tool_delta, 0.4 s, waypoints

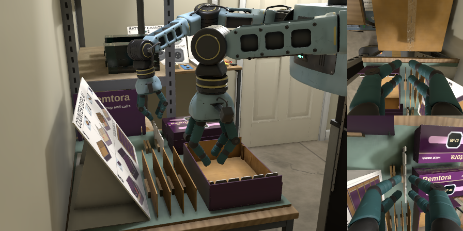R -73 393 1125, 15 99 4, 96 -15 22, 13, tips 19 -14 131, 19 14 131, -19 15 131, -19 -15 131. L 70 314 645, 0 100 0, -98 0 -22, 13, tips 19 14 131, 19 -15 131, -19 -15 131, -19 14 131. Base. Camera 525, -1 34 94, 100 2 0

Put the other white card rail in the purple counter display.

R500500544499499501501t500500500i500501500m500500500r500499500 L419502535499500499499t500501500i500500500m500500500r500500500 B500500500
